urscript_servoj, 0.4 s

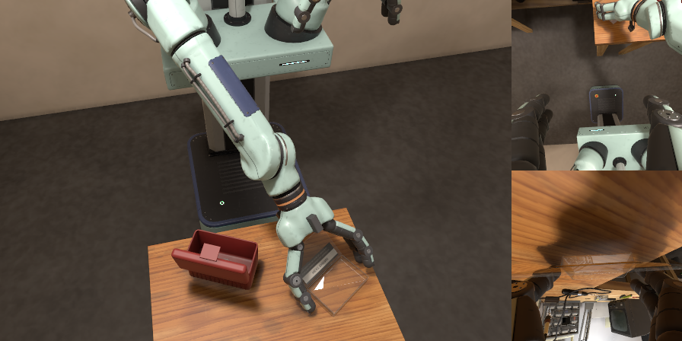R joints -7 63 7 72 -47 11 -73, 871 18 928, 61 35 -71, -43 90 8, 124, tips 0 -74 177, 15 75 178, -15 71 178. L joints -30 19 -3 82 -51 107 85, 520 112 1272, 0 0 -100, 0 -100 0, 152, tips 0 92 177, 15 -91 178, -15 -91 178. Torso joints 542. Camera 1173 -204 1673, -62 13 -77, 22 98 -1
servoj([-0.1273, 1.0987, 0.1256, 1.2594, -0.8237, 0.1849, -1.2695]) # right
rq_move(47) # right
set_thumb([0.000, -0.074, 0.177]) # right
set_index([0.015, 0.075, 0.178]) # right
set_middle([-0.015, 0.071, 0.178]) # right
servoj([-0.5290, 0.3279, -0.0584, 1.4378, -0.8869, 1.8702, 1.4798]) # left
rq_move(0) # left
set_thumb([0.000, 0.092, 0.177]) # left
set_index([0.015, -0.091, 0.178]) # left
set_middle([-0.015, -0.091, 0.178]) # left
set_torso([0.542])

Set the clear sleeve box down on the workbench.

servoj([-0.1536, 0.9707, 0.0952, 1.3995, -0.8145, 0.1659, -1.2294]) # right
rq_move(49) # right
set_thumb([0.000, -0.073, 0.177]) # right
set_index([0.015, 0.072, 0.178]) # right
set_middle([-0.015, 0.072, 0.178]) # right
servoj([-0.5294, 0.3271, -0.0582, 1.4387, -0.8869, 1.8699, 1.4805]) # left
